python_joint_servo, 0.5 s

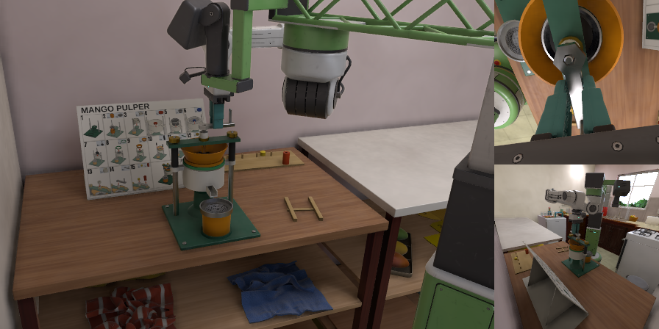R joints 70 100 -84 127 -79 89 -2, 646 -42 287, 0 -1 -100, 85 -52 0, 17. Torso joints 405. Base. Camera -175 910 703, 55 -74 -40, -79 -61 4
arm.servo_j([1.228, 1.741, -1.474, 2.211, -1.382, 1.548, -0.030])
arm.gripper.move(0.017)
torso.move(0.405)
base.move(0.000, 0.000, 0.000)

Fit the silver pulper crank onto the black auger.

arm.servo_j([1.228, 1.736, -1.483, 2.216, -1.392, 1.543, -0.027])
arm.gripper.move(0.000)
